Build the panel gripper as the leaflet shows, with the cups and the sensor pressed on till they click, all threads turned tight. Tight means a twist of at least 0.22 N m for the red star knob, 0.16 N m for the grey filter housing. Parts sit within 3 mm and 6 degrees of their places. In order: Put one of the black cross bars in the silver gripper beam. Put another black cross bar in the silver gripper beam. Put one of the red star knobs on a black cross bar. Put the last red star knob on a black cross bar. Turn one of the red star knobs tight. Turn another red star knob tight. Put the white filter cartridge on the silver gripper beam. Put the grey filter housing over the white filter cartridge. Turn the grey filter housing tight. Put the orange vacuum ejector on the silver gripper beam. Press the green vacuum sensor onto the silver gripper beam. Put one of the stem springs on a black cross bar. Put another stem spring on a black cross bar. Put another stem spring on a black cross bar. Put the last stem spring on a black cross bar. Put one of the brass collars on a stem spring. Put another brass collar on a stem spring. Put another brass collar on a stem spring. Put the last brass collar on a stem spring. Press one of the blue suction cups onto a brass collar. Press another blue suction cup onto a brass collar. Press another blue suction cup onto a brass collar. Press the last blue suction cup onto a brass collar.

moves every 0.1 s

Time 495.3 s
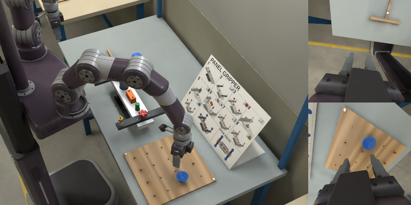C548 R523838482500600501459501409064e483722493 L373819658500600499540499408037e369699629

R507520460499490499500
R505517473499493499500
R503513485499496499500
R501506494
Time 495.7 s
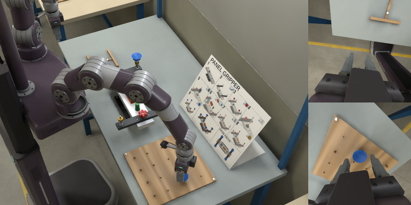C548 R525845472501600501468501405064e485731486 L373819658500600499540499408037e369699629

R499501499499499500500
hold
hold
hold
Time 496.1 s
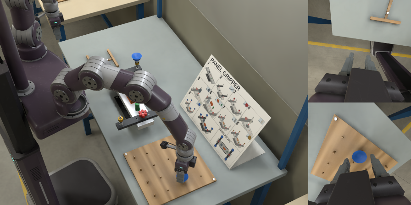C548 R525845472501600500469500405064e485732486 L373819658500600499540499408037e369699629

R499503500
R499507500
R499512500
R499515500
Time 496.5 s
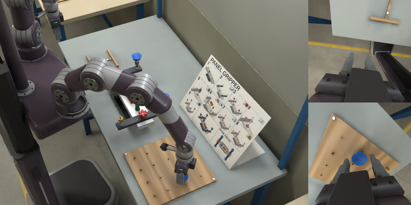C548 R525849472500600500468500405064e486734485 L373819658500600499540499408037e369699629

R499514500
R499509500
R499504500
hold
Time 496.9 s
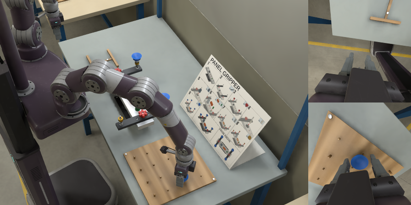C548 R525853472500600500468500405064e487738485 L373819658500600499540499408037e369699629

hold
R499499500500500499460
R499499500500500500460
R499499500500500500460
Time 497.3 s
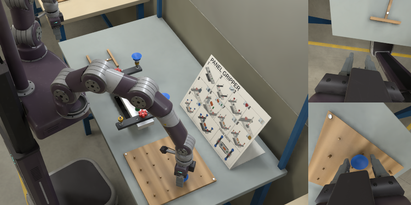C548 R525853472501600500468500405064e487738485 L373819658500600499540499408037e369699629

hold
hold
R499499500500500500460
R499498500500500500490
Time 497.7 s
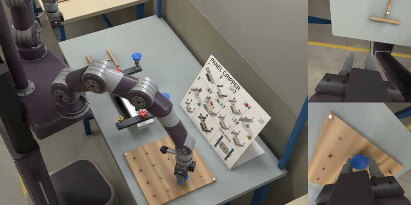C548 R525853472501600500468500405048e487738485 L373819658500600499540499408037e369699629

R499493500500500500490
R498487501500500500490
R493480505
R486476511500499500500
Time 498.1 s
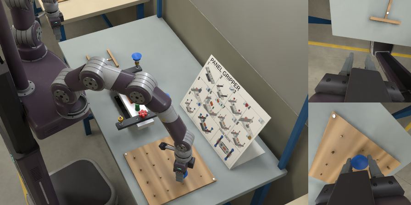C548 R524847473501600500469500405048e486733486 L373819658500600499540500408037e369699629

R476476521
R468478528500499500500
R464480531501498501500
R463482532501498501500
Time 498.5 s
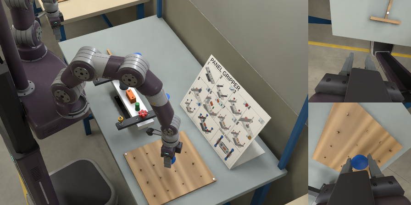C548 R511838485502600500471500404048e479720492 L373819659500600499540499408037e369699629

R463482533501498501500
R463482533
R463482532501498501500
R463482532
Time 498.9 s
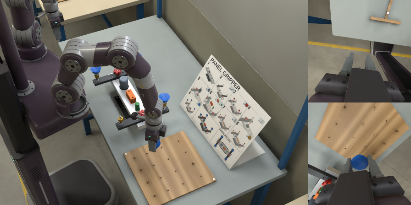C548 R495830499502600500473500404048e471708501 L373819659500600499540500408037e369699629

R463482532500499501500
R463483532500498501500
R463483532
R463483532501498501500
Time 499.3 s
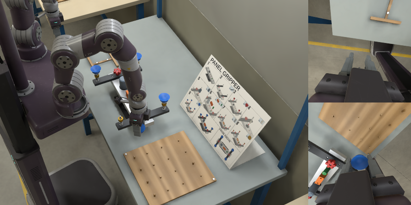C548 R480822513502600499475500403048e460699511 L373819659500600499540499408037e369699629

R464482532
R464483531501498501500
R466486529
R470490526501498501500
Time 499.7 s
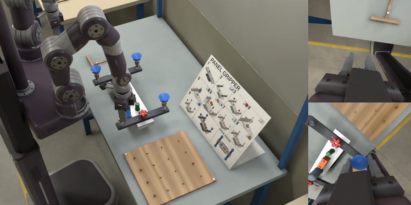C548 R465816526502600499478500403048e447692519 L373819659500600499540499408037e369699629

R479496519e489495510
R488502511e499499507
R494503504e502501504
Re501500501
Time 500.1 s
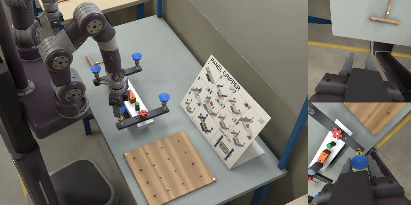C548 R460816531501600500479500402048e444691522 L373819659500600499540499408037e369699629

hold
hold
hold
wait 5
R500501500
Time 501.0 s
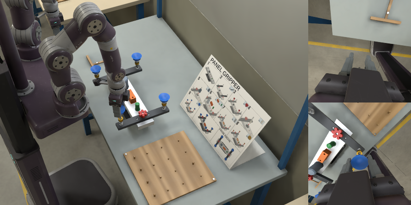C548 R460816531501600500479500402048e444691522 L373819659500600499540499408037e369699629

R500503500
R500505500
R500505500
R500505499
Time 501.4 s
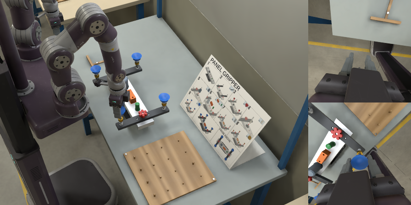C548 R460818531501600500479500402048e446692523 L373819659500600499540499408037e369699629

R500504499
R500504499
R500504499
R500505499
